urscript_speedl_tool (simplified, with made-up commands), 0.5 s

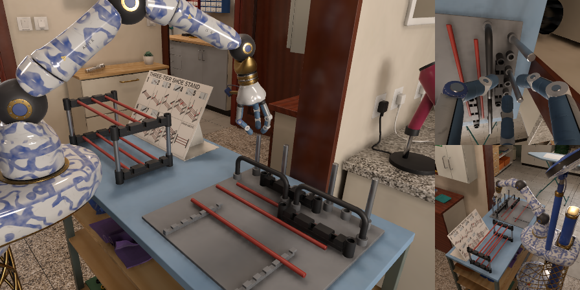R 131 364 980, 24 97 4, 93 -24 29, 30, tips 0 -23 147, 20 11 147, -20 11 147. Base. Camera 1366, 1 40 92, 100 -2 0

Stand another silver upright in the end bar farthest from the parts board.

speedl(in_tool([-0.102, 0.102, 0.063, -0.06, 0.00, 0.13]), a=5)
rq_move(202)
set_thumb([0.000, 0.000, 0.000])
set_index([0.000, 0.000, 0.000])
set_middle([0.000, 0.000, 0.000])
set_base([0.000, 0.000, 0.000])
